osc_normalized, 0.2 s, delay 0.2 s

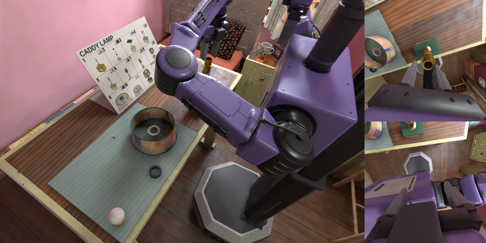R 147 -145 1166, 0 0 -100, 0 -100 0, 94. L 375 -108 1036, 1 0 -100, -54 -84 0, 41. Base. Camera 175 546 1436, 26 -58 -77, -89 -46 5

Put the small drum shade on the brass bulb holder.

[0.000, 0.000, 0.000, 0.000, 0.000, 0.000, -1.00, 0.048, 0.322, -0.042, 0.023, 0.002, 0.267, 0.14, 0.000, 0.000, 0.000]
